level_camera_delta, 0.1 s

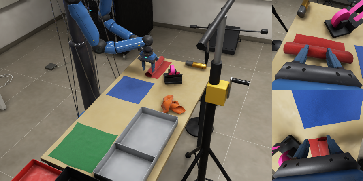R 25 1075 1662, 0 100 0, -89 0 46, 60. L 78 1109 1824, 67 66 -35, -46 0 -89, 60. Base. Camera 1165, -4 60 80, 100 6 0

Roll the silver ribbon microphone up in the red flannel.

R500500500 L506499497497500494500
